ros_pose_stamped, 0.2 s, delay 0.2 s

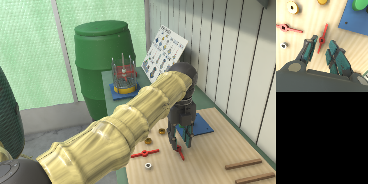R 738 -395 58, 0 0 -100, 99 -15 0, 36. Base. Camera 445 -900 555, 26 84 -47, 94 -33 -6
pose: {position: {x: 0.7382, y: -0.3953, z: 0.0577}, orientation: {x: 0.760, y: 0.650, z: 0.001, w: 0.001}}
gripper: {position: 0.0356}
base: {forward: 0.0000, left: 0.0000, turn_left: 0.000}

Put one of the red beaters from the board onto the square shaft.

pose: {position: {x: 0.7375, y: -0.3879, z: 0.0331}, orientation: {x: 0.757, y: 0.653, z: 0.001, w: 0.001}}
gripper: {position: 0.0361}
